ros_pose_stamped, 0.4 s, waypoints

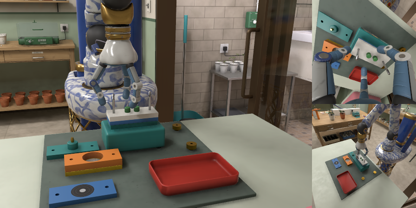R 453 -16 136, 0 1 -100, 1 100 1, 72, tips 0 -43 146, 38 22 146, -38 22 146. Base. Camera 1204 -159 365, -91 29 -30, 30 95 1
pose: {position: {x: 0.4528, y: -0.0158, z: 0.1356}, orientation: {x: 0.003, y: 1.000, z: 0.003, w: 0.000}}
gripper: {position: 0.0717}
thumb: {thumb_x: 0.0000, thumb_y: -0.0433, thumb_z: 0.1458}
index: {index_x: 0.0381, index_y: 0.0217, index_z: 0.1463}
middle: {middle_x: -0.0383, middle_y: 0.0224, middle_z: 0.1462}
base: {forward: 0.0000, left: 0.0000, turn_left: 0.000}

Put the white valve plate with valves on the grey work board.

pose: {position: {x: 0.4534, y: -0.0157, z: 0.1041}, orientation: {x: 0.003, y: 1.000, z: 0.003, w: 0.000}}
gripper: {position: 0.0721}
thumb: {thumb_x: 0.0000, thumb_y: -0.0428, thumb_z: 0.1459}
index: {index_x: 0.0382, index_y: 0.0218, index_z: 0.1463}
middle: {middle_x: -0.0384, middle_y: 0.0220, middle_z: 0.1462}
base: {forward: 0.0001, left: 0.0002, turn_left: 0.000}
